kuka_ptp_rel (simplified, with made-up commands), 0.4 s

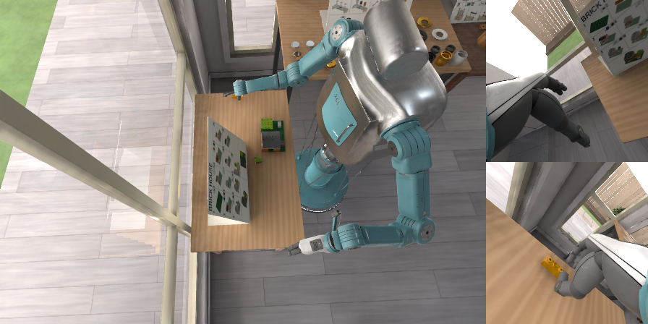R joints 24 13 3 60 -26 -87 99, 427 -463 32, 0 0 -100, -25 -97 0, 13, tips 17 27 106, 18 66 108, 6 44 74. L joints -7 51 22 120 51 -78 10, 400 439 282, 0 0 -100, -100 0 0, 96, tips 15 12 123, 21 -106 124, 4 -106 125. Torso joints 402. Base. Camera 621 463 1332, -8 -37 -93, -97 26 -2

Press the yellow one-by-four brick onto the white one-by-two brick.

R: PTP_REL {A1 1.98, A2 -0.14, A3 -0.15, A4 -4.51, A5 -0.57, A6 2.34, A7 1.82}
R: GRIP(13.2)
L: PTP_REL {A1 0.13, A2 0.03, A3 -0.15, A4 -0.12, A5 -0.02, A6 0.02, A7 0.00}
